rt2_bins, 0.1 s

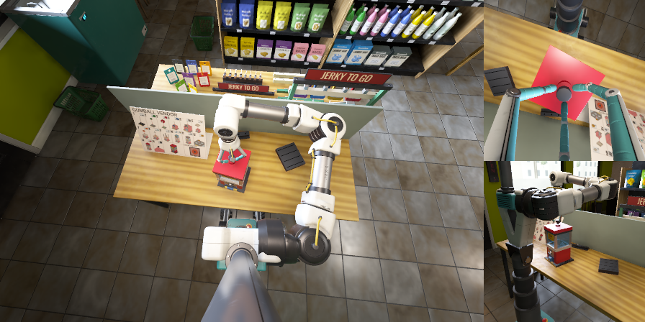R 383 59 333, 0 0 -100, 29 96 0, 39, tips 0 -26 200, 23 13 199, -22 13 200. Base. Camera 58 -3 1127, 36 1 -93, 3 -100 0

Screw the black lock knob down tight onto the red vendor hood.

0 128 128 128 128 128 128 207 128 130 128 126 127 128 130 127 128 128 128 128
